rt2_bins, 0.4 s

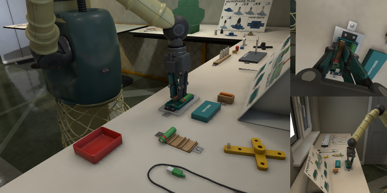R 661 50 40, 4 1 -100, 97 22 4, 17. Camera 1192 -509 388, -72 55 -42, 63 78 -6

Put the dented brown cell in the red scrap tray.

0 129 129 139 128 128 128 235
